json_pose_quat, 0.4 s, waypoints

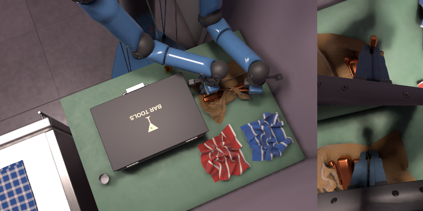R 401 120 17, 4 -17 -98, -100 -2 -3, 7. L 494 320 64, 13 17 -98, 88 -47 4, 5. Base. Camera 674 -210 1339, -21 8 -97, 37 93 0
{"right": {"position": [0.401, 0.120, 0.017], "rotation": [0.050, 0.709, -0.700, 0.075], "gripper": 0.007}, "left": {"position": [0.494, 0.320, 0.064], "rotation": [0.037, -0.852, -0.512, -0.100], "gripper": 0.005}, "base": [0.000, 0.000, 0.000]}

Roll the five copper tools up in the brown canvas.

{"right": {"position": [0.399, 0.117, 0.017], "rotation": [0.055, 0.708, -0.699, 0.079]}, "left": {"position": [0.493, 0.320, 0.064], "rotation": [0.037, -0.853, -0.512, -0.099], "gripper": 0.000}}
